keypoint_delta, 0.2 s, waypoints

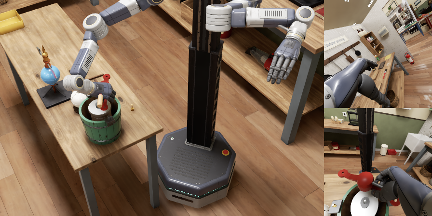R -299 1319 1423, -9 89 45, 99 3 13, 16, tips 18 32 126, 23 64 125, 3 62 122, -12 65 122, -27 83 109. L 373 967 1120, -24 88 -40, 44 47 76, 96, tips 15 12 123, 21 -106 124, 4 -106 125, -13 -107 122, -28 -104 102. Base. Camera 1606, -2 71 71, 100 2 0

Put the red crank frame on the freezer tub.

R505500497497500496466499498t503535484i498483494m501486493r500500500l500500500 L501500500499500501499500501 B500500500
